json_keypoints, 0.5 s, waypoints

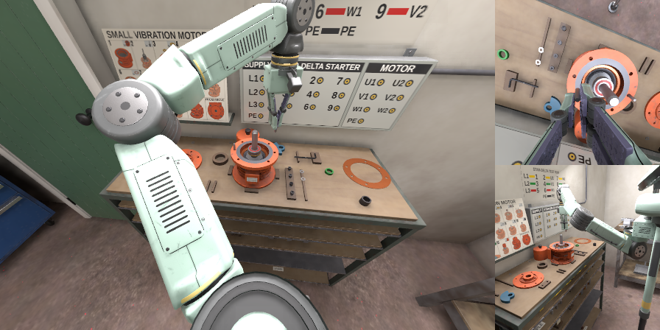R 706 -4 245, 0 1 -100, -38 93 1, 7. Base. Head 9 43. Camera 238 12 493, 72 11 -68, 15 -99 0
{"arm": {"points": [706.7, -5.2, 365.1, 711.2, -16.5, 245.0, 701.1, 8.0, 245.2]}, "base": [0.0, 0.0, 0.000], "head": [0.153, 0.754]}

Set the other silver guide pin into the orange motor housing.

{"arm": {"points": [708.5, -12.5, 289.1, 713.0, -23.4, 169.1, 703.7, -0.6, 169.2]}, "base": [0.0, 0.1, 0.000]}
